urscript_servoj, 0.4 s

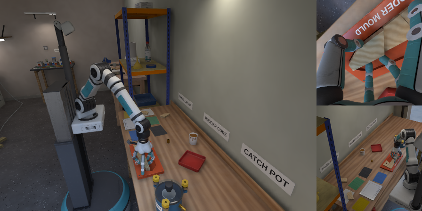R joints 49 36 101 0 44 -53, 418 -409 40, -1 1 -100, 100 8 -1, 46, tips 0 -32 147, 98 -31 140, 18 25 147, -18 24 147, -97 -32 140. Torso joints 669. Base. Camera 325 -1250 780, 20 89 -40, 98 -22 -1
servoj([0.8512, 0.6280, 1.7554, -0.0050, 0.7673, -0.9239])
rq_move(181)
set_thumb([0.000, -0.032, 0.147])
set_index([0.098, -0.031, 0.140])
set_middle([0.018, 0.025, 0.147])
set_ring([-0.018, 0.024, 0.147])
set_little([-0.097, -0.032, 0.140])
set_torso([0.669])
set_base([0.000, 0.000, 0.0000])

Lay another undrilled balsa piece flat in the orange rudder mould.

servoj([0.8571, 0.6265, 1.7627, -0.0049, 0.7607, -0.9295])
rq_move(205)
set_thumb([0.000, -0.026, 0.145])
set_index([0.097, -0.031, 0.141])
set_middle([0.018, 0.020, 0.145])
set_ring([-0.018, 0.019, 0.146])
